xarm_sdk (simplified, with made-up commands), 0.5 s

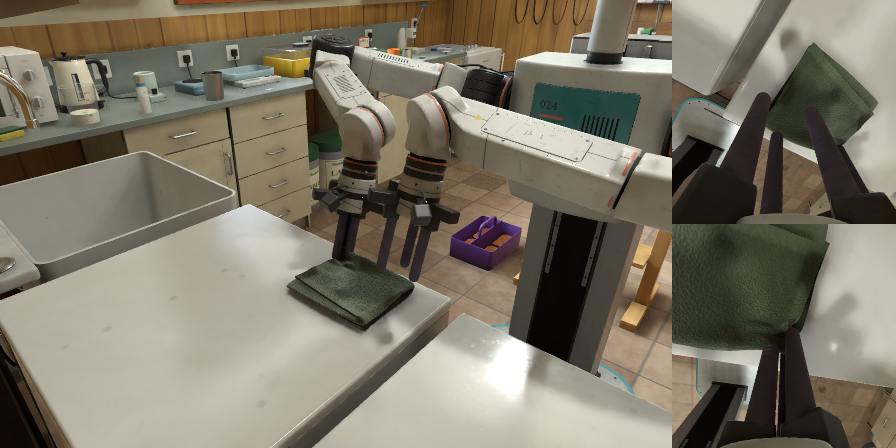R 554 -243 28, 28 0 -96, 83 -50 24, 10. L 570 -96 72, 26 -3 -96, 74 -64 22, 49. Camera 1100 282 488, -63 -63 -46, -70 72 -2
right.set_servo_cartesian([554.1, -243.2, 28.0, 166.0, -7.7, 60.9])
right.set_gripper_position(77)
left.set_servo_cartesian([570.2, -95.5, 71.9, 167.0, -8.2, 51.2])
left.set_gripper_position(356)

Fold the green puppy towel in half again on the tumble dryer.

right.set_servo_cartesian([554.6, -243.9, 26.9, 167.9, -11.6, 61.8])
right.set_gripper_position(39)
left.set_servo_cartesian([614.9, -124.1, 83.1, 167.3, -8.6, 29.1])
left.set_gripper_position(392)
